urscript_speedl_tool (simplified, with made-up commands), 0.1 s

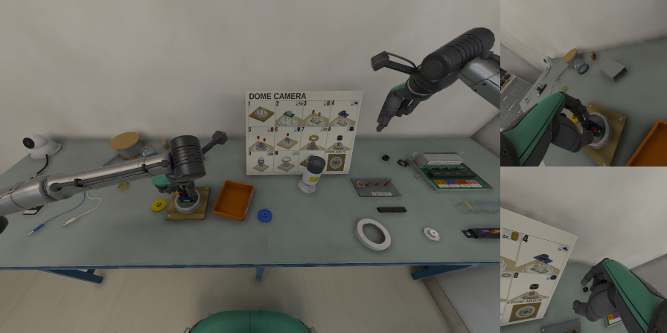R 387 275 430, 0 100 1, 49 -1 87, 20, tips 14 23 125, 15 70 126, 6 44 74, -10 41 66, -21 39 59. L -185 397 274, 0 100 0, 83 0 -56, 24, tips 15 -27 125, 24 -66 126, 7 -66 125, -10 -40 66, -21 -39 59. Base. Head 0 32. Camera 1178, 0 74 68, 100 0 0

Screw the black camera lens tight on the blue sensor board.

right: speedl(in_tool([0.000, 0.000, 0.000, 0.00, 0.00, 0.00]), a=5)
right: rq_move(204)
right: set_thumb([0.000, 0.000, 0.000])
right: set_index([0.000, 0.000, 0.000])
right: set_middle([0.000, 0.000, 0.000])
right: set_ring([0.000, 0.000, 0.000])
right: set_little([0.000, 0.000, 0.000])
left: speedl(in_tool([-0.010, -0.015, 0.000, -0.07, 0.05, 0.17]), a=5)
left: rq_move(220)
left: set_thumb([0.000, -0.010, 0.000])
left: set_index([0.000, 0.010, 0.000])
left: set_middle([0.000, 0.020, 0.000])
left: set_ring([0.000, 0.000, 0.000])
left: set_little([0.000, 0.000, 0.000])
set_base([0.000, 0.000, 0.00])
set_head([0.00, 0.00])
